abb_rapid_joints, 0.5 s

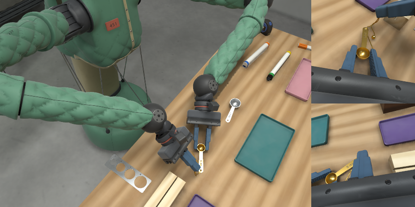R joints -46 127 34 121 -139 40 88, 814 -313 52, 79 9 -61, 12 -99 0, 0. L joints 95 22 -102 107 -138 35 61, 779 -223 16, 50 -69 -53, -81 -59 1, 27. Torso joints 486. Camera 933 -642 782, -40 47 -79, 75 66 1
T_ROB_R: MoveAbsJ [-45.5,127.0,34.4,121.1,-139.2,39.6,88.2], vmax, fine, tool0;
T_ROB_R: g_MoveTo 0.0;
T_ROB_L: MoveAbsJ [95.1,21.7,-101.6,107.1,-137.5,35.0,60.6], vmax, fine, tool0;
T_ROB_L: g_MoveTo 27.1;
Set_torso [485.6];

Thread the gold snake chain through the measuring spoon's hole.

T_ROB_R: MoveAbsJ [-48.3,125.5,34.9,121.3,-142.9,40.0,89.5], vmax, fine, tool0;
T_ROB_R: g_MoveTo 0.4;
T_ROB_L: g_MoveTo 0.0;
